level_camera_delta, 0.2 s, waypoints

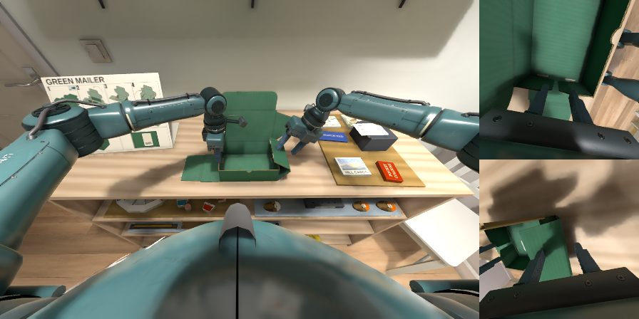R 173 422 413, -39 92 -1, 92 39 2, 58. L -73 435 394, 0 100 -4, -4 -4 -100, 40. Base. Head -1 49. Camera 514, 0 76 65, 100 0 0

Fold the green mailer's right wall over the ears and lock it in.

R470510500500500507498 L498516497499500501501 B500500500
